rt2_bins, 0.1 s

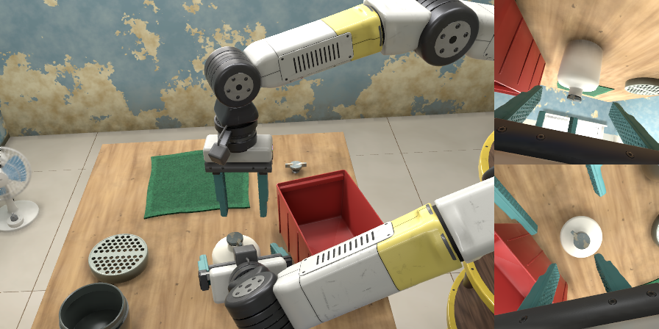R 766 82 163, 0 0 -100, 100 -9 0, 59. L 774 175 133, 15 -85 -50, 98 17 0, 110. Camera 723 835 797, 3 -81 -58, -100 0 -6

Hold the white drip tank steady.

0 128 128 127 128 128 128 118 130 122 117 128 128 128 0
